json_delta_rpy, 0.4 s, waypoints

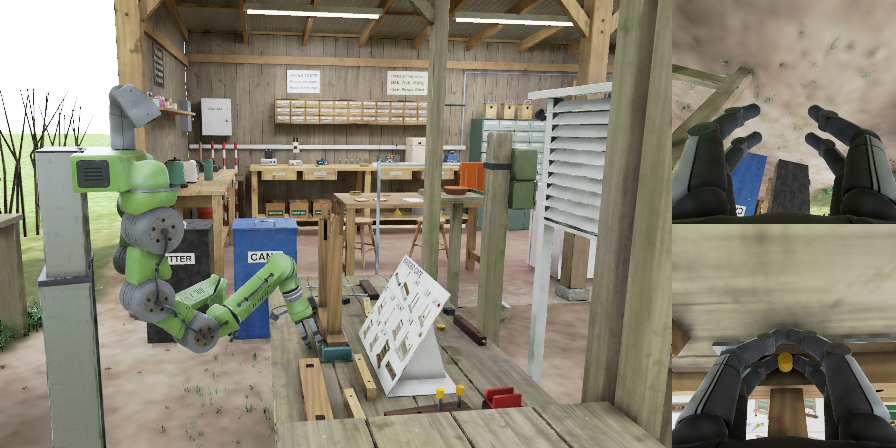R 534 -79 728, 37 -10 -92, 26 97 0, 0, tips 19 -5 146, 18 8 146, -18 16 147, -18 -14 147. L 358 488 548, 12 33 -94, -99 6 -11, 52, tips 19 34 146, 18 -34 146, -18 -34 146, -18 34 146. Base. Camera 1 -1515 1364, 38 91 -18, 92 -38 1

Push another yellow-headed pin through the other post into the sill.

{"right": {"position": {"x": 4.6, "y": -1.5, "z": 0.2}, "rotation": {"roll": 0.0, "pitch": -0.1, "yaw": 0.0}, "thumb": {"thumb_x": 0.0, "thumb_y": 1.6, "thumb_z": -1.0}, "index": {"index_x": 0.0, "index_y": -2.3, "index_z": -1.2}, "middle": {"middle_x": 0.0, "middle_y": -6.7, "middle_z": -2.0}, "ring": {"ring_x": 0.0, "ring_y": 6.7, "ring_z": -2.0}}, "left": {"position": {"x": 0.0, "y": -0.5, "z": 0.4}, "rotation": {"roll": 0.4, "pitch": -0.2, "yaw": -0.7}, "index": {"index_x": 0.0, "index_y": -0.6, "index_z": 0.0}, "middle": {"middle_x": 0.0, "middle_y": -0.6, "middle_z": 0.0}, "ring": {"ring_x": 0.0, "ring_y": -0.3, "ring_z": 0.0}}, "base": {"forward": 0.1, "left": 0.4, "turn_left": 0.0}}
